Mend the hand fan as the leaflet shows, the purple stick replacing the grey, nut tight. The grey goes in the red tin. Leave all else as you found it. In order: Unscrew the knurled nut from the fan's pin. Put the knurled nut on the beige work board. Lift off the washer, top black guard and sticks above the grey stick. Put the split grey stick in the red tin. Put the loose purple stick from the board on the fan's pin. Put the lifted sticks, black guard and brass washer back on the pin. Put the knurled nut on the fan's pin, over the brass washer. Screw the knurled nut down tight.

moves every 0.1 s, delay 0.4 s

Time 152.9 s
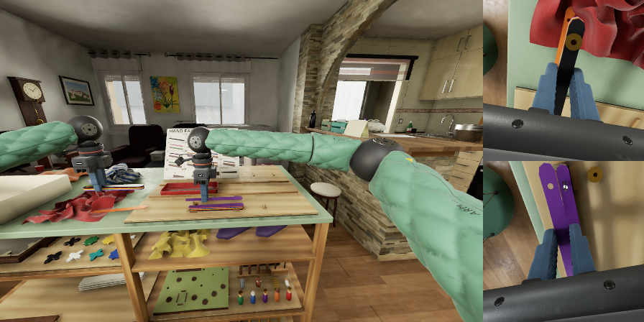C517 R466579382500600500491500600016e589530349 L371570384500600500492500600016e314548277

hold
hold
hold
R501499499
R501501499
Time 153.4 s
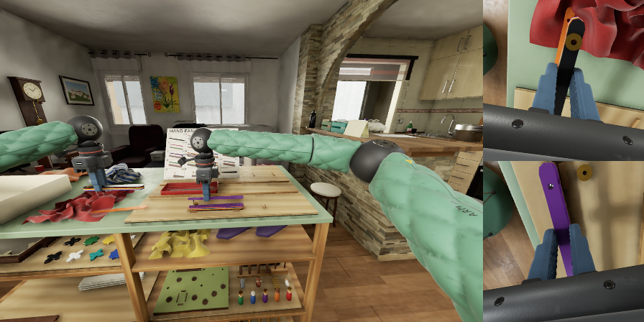C517 R468580385500600500491500600016e589532349 L371570384500600500492500600016e314548277

R501502499
R501502499
hold
hold
hold
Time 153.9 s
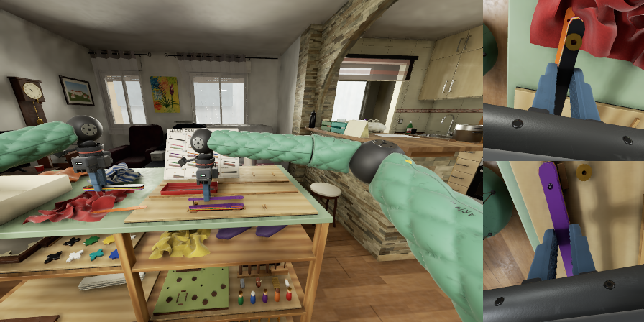C517 R468581385500600500491500600016e589532349 L371570384500600500492500600016e314548277

R501502498
R501507499
R501510499
R500508499
R500506499e495503502
R501504499501500500514e494502502
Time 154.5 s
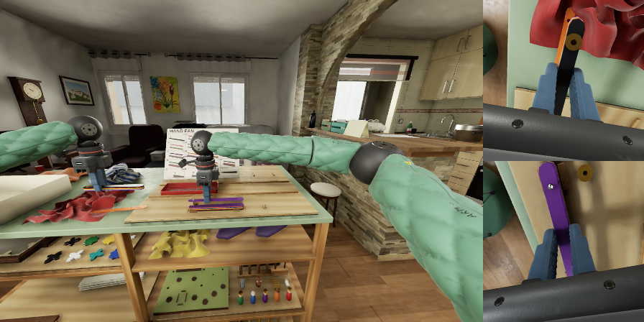C517 R468582385500600500491500600016e590533350 L371570384500600500492500600016e314548277

R501501499
R501500499500500500500
hold
hold
R501498498
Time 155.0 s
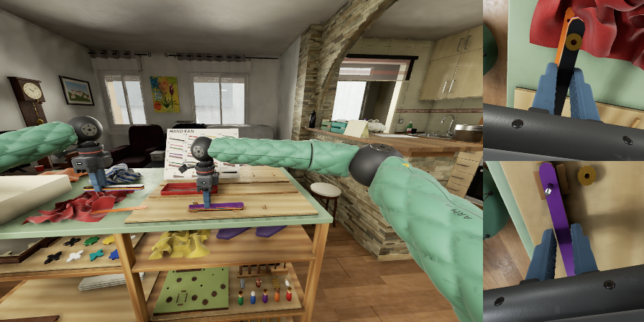C517 R468587385500600500491500600029e590534350 L371571384500600500492500600016e314548277

hold
hold
hold
R494489498
R487480498
R485478498
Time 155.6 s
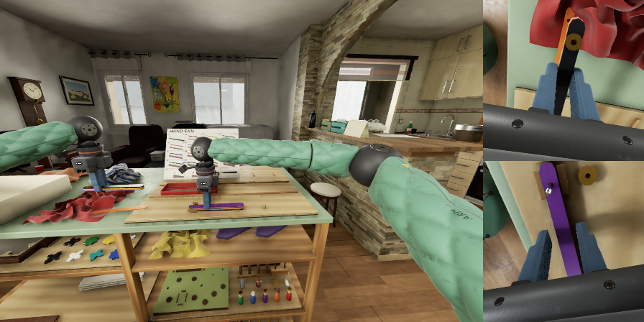C517 R468587385500600500491500600030e590535350 L371571384500600500492500600016e314548277

R487481497
R493488498
hold
hold
hold
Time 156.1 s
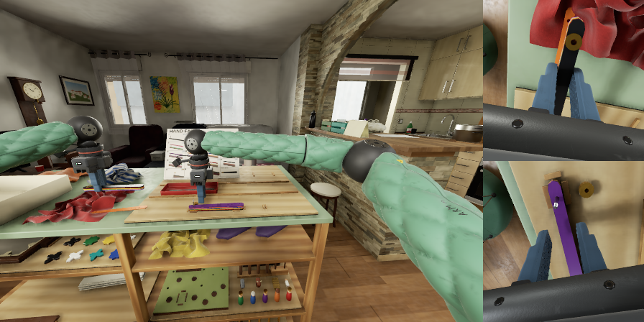C517 R462580384500600500491500600030e585532350 L371571384500600500492500600016e314548277

R495487499 L492498498
R487478499500500500503e480490500 L483498497
R470482500500499500500 L477498496
R455492502500499500506 L476498496
R448499503500499500500e442503504 L476499497
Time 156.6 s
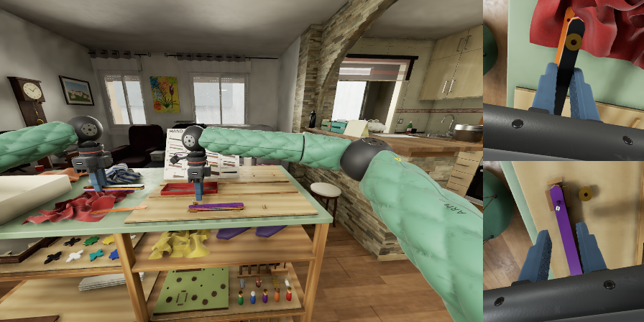C517 R461578384500600500491500600030e583531350 L370571384500600500492500600016e314548277

R449501504 L477498497
R449500503 L478497497
R449500502501499501504e439506497 L477497497
R452503502 L476498496
R456507502 L477498496
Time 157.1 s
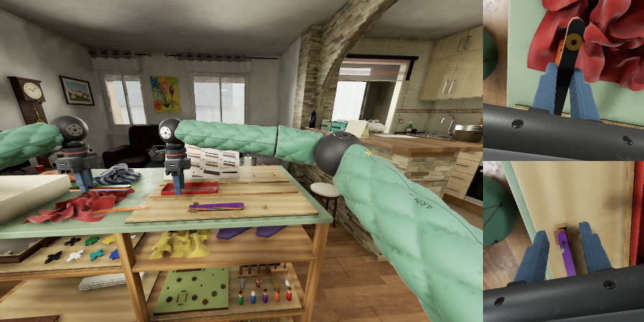C517 R440572386501600499490501599036e565527351 L358571383500600500492500600016e312553272

R463512501 L480498497
R469516501 L485497498
R477515501e465514495 L493497498
R484512500e472510495
R493506499 L501498498
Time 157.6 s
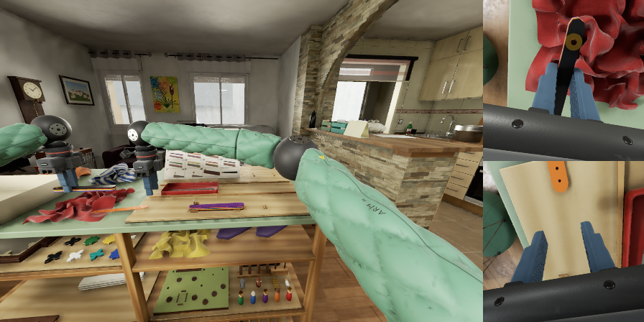C517 R414575388500600500489500599040e537529349 L345571382500600500492500600016e311557268

R499501499
hold
R501498499500499500500
hold
hold
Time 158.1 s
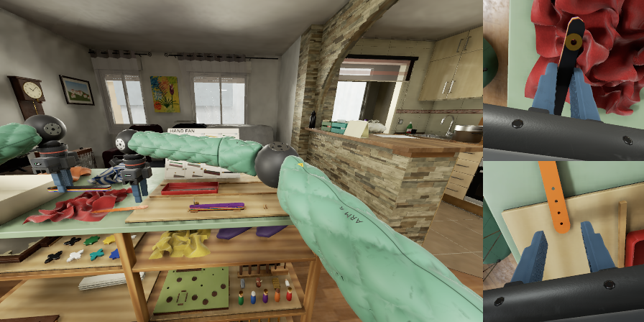C517 R404582388500600500489500599040e525533347 L342571382500600500492500600016e311558267

R498507497500501500496
R496514496500501500493 L501497499
R497517496
R498515497
R500511498
R501507498
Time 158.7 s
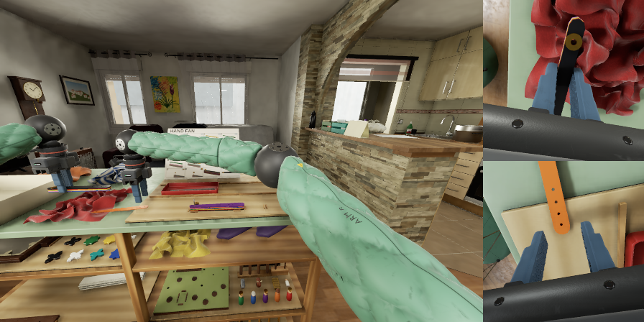C517 R404583388500600500489500599037e524534347 L342571382500600500492500600016e311558267

hold
R501500499
hold
hold
R501499499500500500495
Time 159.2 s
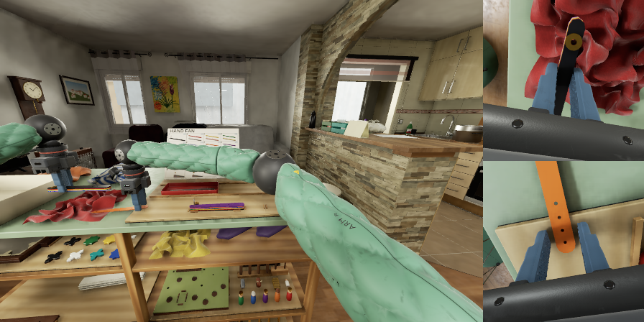C517 R402591387500600500489500599033e524539348 L342571382500600500492500600016e311558267

hold
hold
R501499499500500500495
hold
R501499498500500500495
hold
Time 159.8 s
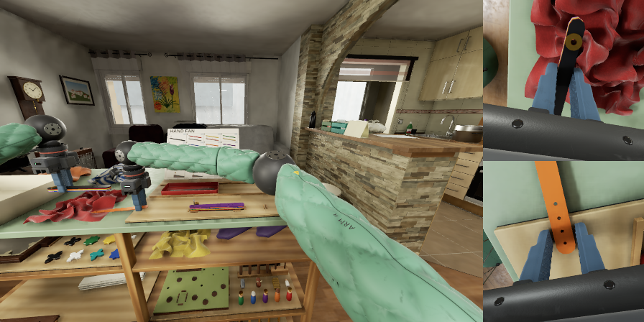C517 R402592387500600500489500599028e524539348 L342571382500600500492500600016e311558267

hold
hold
R501499499500500500495
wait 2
R501494499
R504490499e494497497
R515491501
R527493504
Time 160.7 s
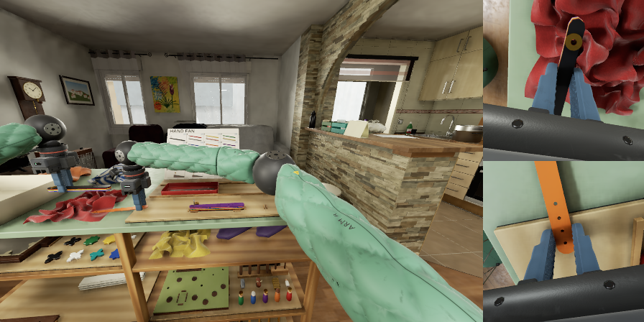C517 R402592387500600500489500599021e524539348 L342571382500600500492500600016e311558267

R534496506
R535498505
R536498505e526501505
R536498506
R536498506
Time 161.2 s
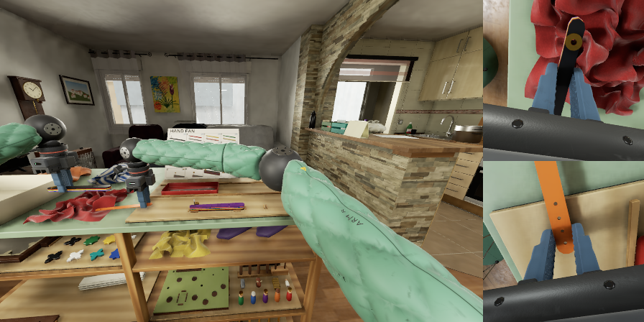C517 R409589389500600500489500599021e530536349 L342571382500600500492500600016e311558267

R535499506
R536499506e524504503
R532500505e520504502
R521503503e510507502
R509507500e500509502
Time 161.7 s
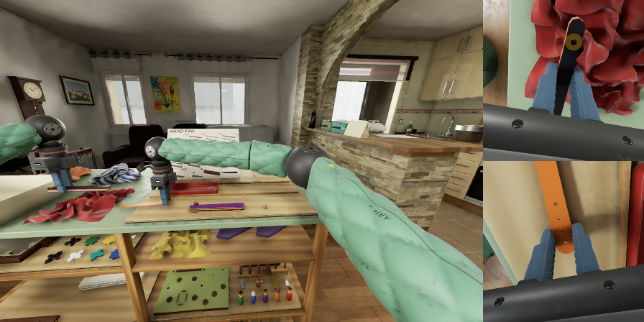C517 R429589393500600500489500599021e552536353 L341571382500600500492500600016e311558267

R502505499
hold
hold
hold
hold
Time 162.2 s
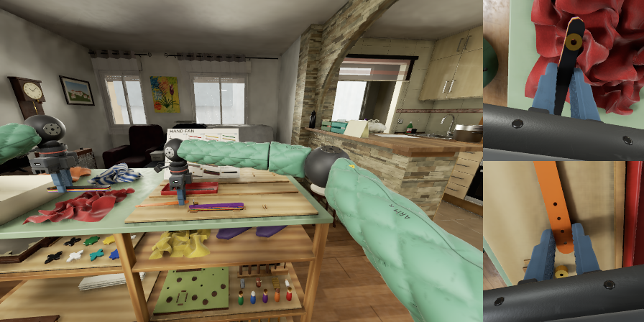C517 R440591395500600500489500599021e560537354 L341571382500600500492500600016e310558267

R501498499500500500512
hold
hold
hold
hold
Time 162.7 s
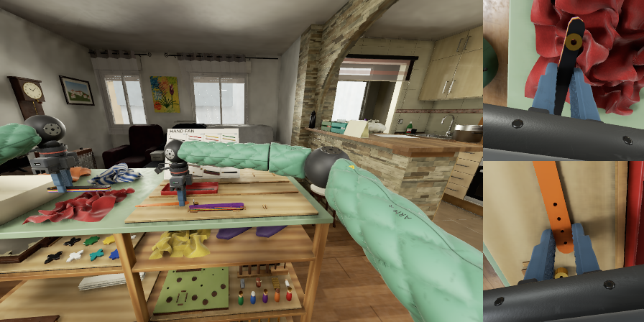C517 R440592395500600500489500599021e561537353 L341571382500600500492500600016e310558267

hold
R494488498
R484480497
R467483495
R453493493501500500503e446501495
R446496493e439502492
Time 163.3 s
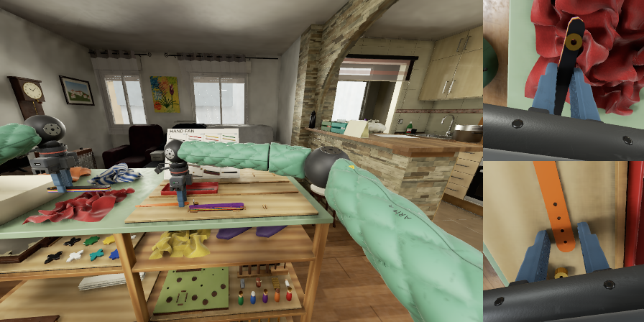C517 R440591395500600500489500599033e561537353 L341571382500600500492500600016e310558267

R447496494e437505490
R459497495e448507490
R474497496e463506492
R489497498
R497497498500499501500
